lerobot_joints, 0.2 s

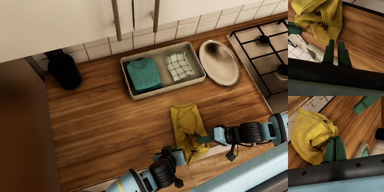R joints 150 39 -113 121 -78 31 100, 472 -16 1020, 25 67 -70, 25 65 71, 2. L joints 144 50 -100 130 -95 55 81, 468 100 1017, 41 -46 -79, 17 89 -43, 10. Torso joints 368. Base. Camera 325 279 1944, 40 -13 -91, -29 -96 1
{"right_j1.pos": 150.3, "right_j2.pos": 38.8, "right_j3.pos": -112.6, "right_j4.pos": 120.8, "right_j5.pos": -77.9, "right_j6.pos": 31.1, "right_j7.pos": 100.1, "right_grip.pos": 2, "left_j1.pos": 143.7, "left_j2.pos": 50.3, "left_j3.pos": -100.3, "left_j4.pos": 129.8, "left_j5.pos": -95.2, "left_j6.pos": 54.6, "left_j7.pos": 81.3, "left_grip.pos": 9, "t1.pos": 367.8, "forward.pos": 0.0, "left.pos": 0.0, "turn_left.pos": 0.0}

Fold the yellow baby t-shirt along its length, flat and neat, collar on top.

{"right_j1.pos": 150.3, "right_j2.pos": 38.9, "right_j3.pos": -112.6, "right_j4.pos": 120.8, "right_j5.pos": -77.9, "right_j6.pos": 31.1, "right_j7.pos": 100.0, "right_grip.pos": 0, "left_j1.pos": 142.2, "left_j2.pos": 47.0, "left_j3.pos": -101.1, "left_j4.pos": 124.1, "left_j5.pos": -97.3, "left_j6.pos": 52.7, "left_j7.pos": 80.3, "left_grip.pos": 6, "t1.pos": 367.8, "forward.pos": 0.3, "left.pos": 0.0, "turn_left.pos": 0.0}
